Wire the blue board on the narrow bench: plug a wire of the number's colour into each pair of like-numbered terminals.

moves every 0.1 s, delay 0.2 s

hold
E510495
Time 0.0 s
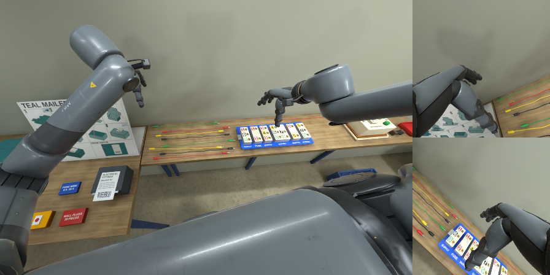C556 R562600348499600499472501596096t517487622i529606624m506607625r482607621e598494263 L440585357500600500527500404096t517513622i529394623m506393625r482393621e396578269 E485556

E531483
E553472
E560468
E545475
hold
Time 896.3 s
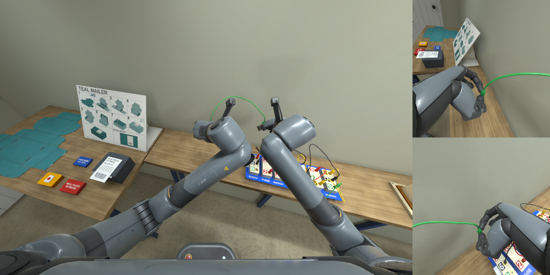C548 R558597355457570558588516546000t517536608i525557609m506545563r486543556e597613255 L505598352533570564594482471000t517463608i525442610m506454563r486457556e456616274 E500548

hold
L500500500 B500500499
B500500491
B500500477
R501500499 L501500500 B500500459
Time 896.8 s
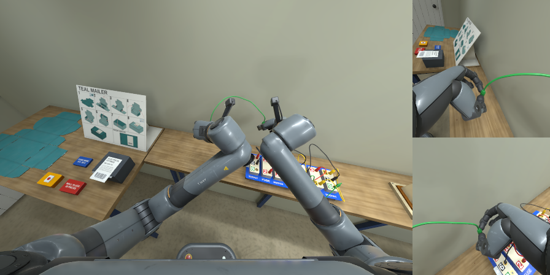C548 R558597355457570558588516546000t517536608i525557609m506545563r486543556e597613255 L505598352533570564594482471000t517463608i525442610m506454563r486457557e456616274 E500548

R503500499 B500500444
L503499499 B500500435
B500500430
B500500429
B500500433
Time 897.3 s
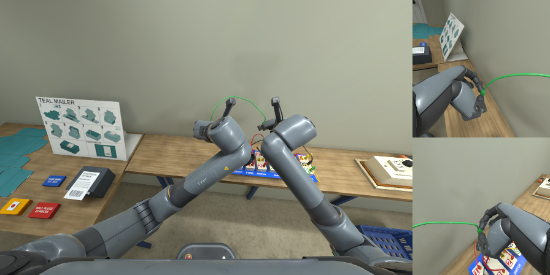C548 R558597355457570558588516545000t517536608i525557609m506545563r486543556e596613257 L505598352533570564594482471000t517463608i525442610m506454563r486457557e455616273 E500548

L500500500 B500500441
L500500500 B500500453
B500500467
L498500500 B500500484
R497500501 L497500500
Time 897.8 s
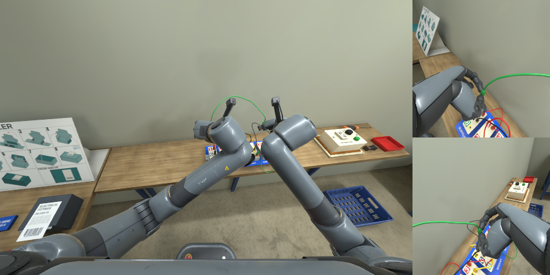C548 R558597355457570558588516546000t517536608i525557609m506545563r486543556e596613256 L505598352533570564594482471000t517463608i525442609m506454563r486457557e455615274 E500548

hold
hold
hold
R501500499
hold
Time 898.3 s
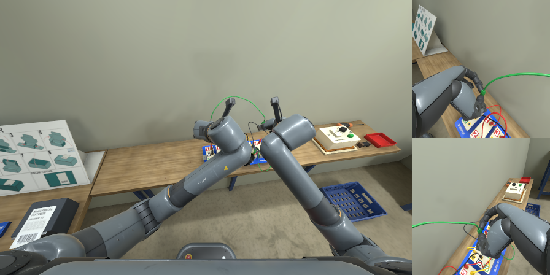C548 R558597355457570558588516546000t517536608i525557609m506545563r486543556e597613255 L505598352533570564594482471000t517463608i525442609m506454563r486457557e456616274 E500548

hold
L500508497
R499500500 L502518494
R499500500500499500500 L504529491
R498500500500498500500 L504537489
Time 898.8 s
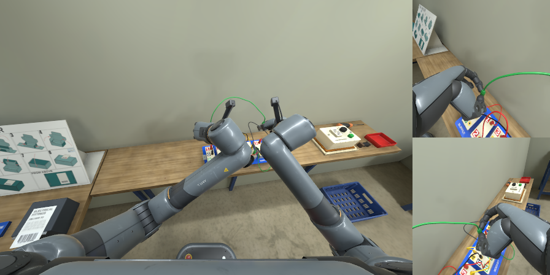C548 R558597355457570558588516546000t517536608i525557609m506545563r486543556e597613255 L505601351533570564594482471000t517463608i525442609m506454563r486457557e456616273 E500548

R498500500500498500500 L505543487e486510479
R496501500500497500500 L505543487e485509481
R489502501500491500500 L503536489500501500500
R482503501500486500500 L503528493
R481503501500486500500 L503528496
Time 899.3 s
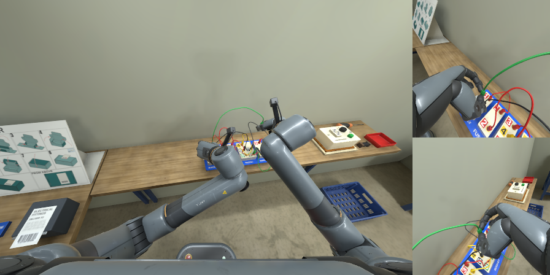C548 R556598355455570555585516550000t517536608i525557609m506545563r486543556e597613255 L508621345533570564594482471000t517463608i525442609m506454563r486457557e451621263 E500548

R484503501500488501500 L502531498
R491502501500492501500 L501527500
R496501501 L501521500e495501498
R499500500 L500511500
L500504501
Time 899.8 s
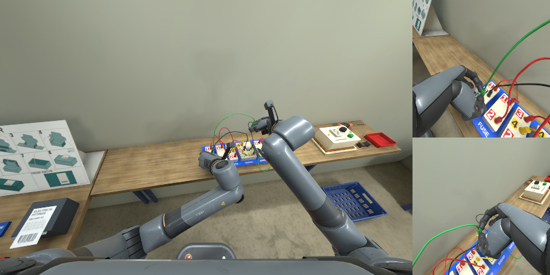C548 R548599355444569545573516566000t517536608i525557609m506545563r486543556e598613254 L509636344533570564594482471000t517463608i525442609m506454563r486457557e448623257 E500548

hold
hold
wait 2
L500499499
hold
L500499500
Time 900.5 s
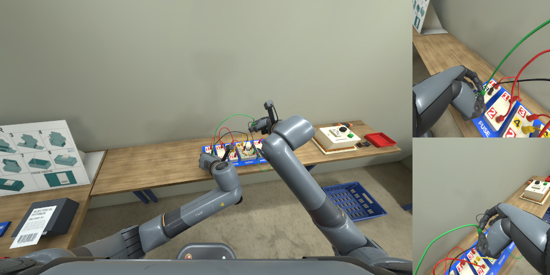C548 R548599356444569545573516566000t517536608i525557609m506545563r486543556e598613254 L509638344533570563594482471000t517463608i525442609m506454563r486457557e447623258 E500548

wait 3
L500501499
L500502499
L499503499
L499503500
L500503500
